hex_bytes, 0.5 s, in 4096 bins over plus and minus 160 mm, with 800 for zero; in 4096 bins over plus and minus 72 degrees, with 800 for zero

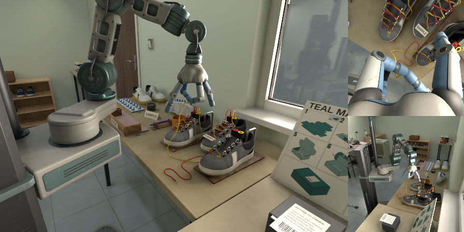R 66 232 724, -2 100 0, 44 1 -90, 0, tips 0 -7 127, 98 0 156, 0 7 127, -97 0 156. Base. Camera 456, 0 35 94, 100 0 0

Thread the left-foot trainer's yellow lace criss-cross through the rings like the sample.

CB4BF4A5680C806E17FFF800800800800800800800800800800800800800800800
